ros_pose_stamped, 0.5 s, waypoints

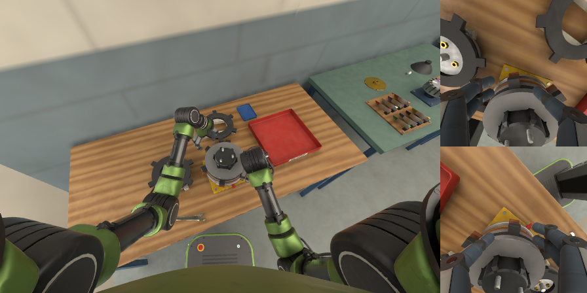R 425 -137 970, -1 5 -100, -92 40 3, 63, tips 0 -41 146, 12 39 147, -12 39 146. L 582 51 971, -6 1 -100, 56 -83 -4, 63, tips 0 41 145, 12 -39 146, -12 -39 146. Base. Camera 102 -2 1718, 52 -2 -85, -3 -100 0
right_pose: {position: {x: 0.4252, y: -0.1374, z: 0.9704}, orientation: {x: -0.546, y: 0.837, z: 0.025, w: 0.009}}
right_gripper: {position: 0.0628}
right_thumb: {thumb_x: 0.0000, thumb_y: -0.0411, thumb_z: 0.1455}
right_index: {index_x: 0.0115, index_y: 0.0390, index_z: 0.1466}
right_middle: {middle_x: -0.0115, middle_y: 0.0388, middle_z: 0.1461}
left_pose: {position: {x: 0.5818, y: 0.0509, z: 0.9710}, orientation: {x: -0.956, y: -0.291, z: 0.026, w: 0.012}}
left_gripper: {position: 0.0629}
left_thumb: {thumb_x: 0.0000, thumb_y: 0.0408, thumb_z: 0.1453}
left_index: {index_x: 0.0115, index_y: -0.0391, index_z: 0.1464}
left_middle: {middle_x: -0.0115, middle_y: -0.0393, middle_z: 0.1463}
base: {forward: 0.0000, left: 0.0000, turn_left: 0.000}

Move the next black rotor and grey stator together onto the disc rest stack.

right_pose: {position: {x: 0.4276, y: -0.1350, z: 0.9364}, orientation: {x: -0.546, y: 0.837, z: 0.025, w: 0.011}}
right_gripper: {position: 0.0491}
right_thumb: {thumb_x: 0.0000, thumb_y: -0.0333, thumb_z: 0.1455}
right_index: {index_x: 0.0115, index_y: 0.0315, index_z: 0.1467}
right_middle: {middle_x: -0.0115, middle_y: 0.0313, middle_z: 0.1466}
left_pose: {position: {x: 0.5808, y: 0.0466, z: 0.9365}, orientation: {x: -0.958, y: -0.286, z: 0.023, w: 0.006}}
left_gripper: {position: 0.0491}
left_thumb: {thumb_x: 0.0000, thumb_y: 0.0331, thumb_z: 0.1453}
left_index: {index_x: 0.0115, index_y: -0.0316, index_z: 0.1464}
left_middle: {middle_x: -0.0115, middle_y: -0.0318, middle_z: 0.1463}
base: {forward: 0.0001, left: 0.0000, turn_left: 0.000}
